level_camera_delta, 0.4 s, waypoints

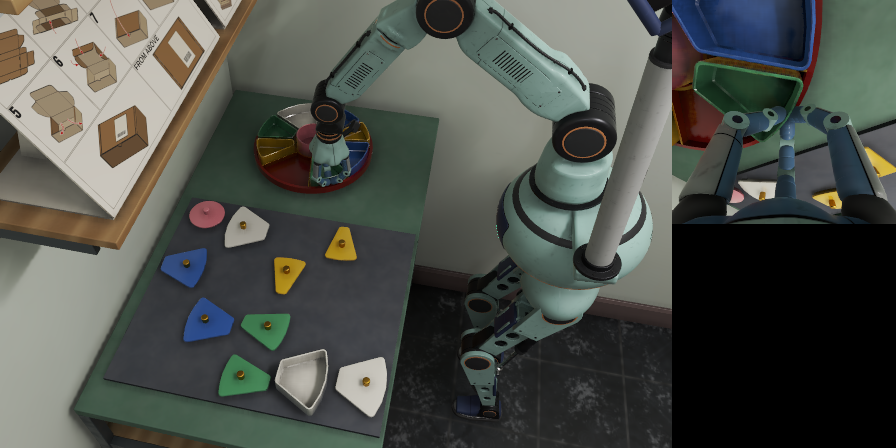R -19 1135 1102, -1 100 6, 29 6 -95, 3, tips 0 -6 144, 8 9 144, -7 9 143. Base. Camera 1177, 0 77 64, 100 0 0

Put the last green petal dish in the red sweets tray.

R500499499500500500522t500484502i511504502m489503502 B500500500
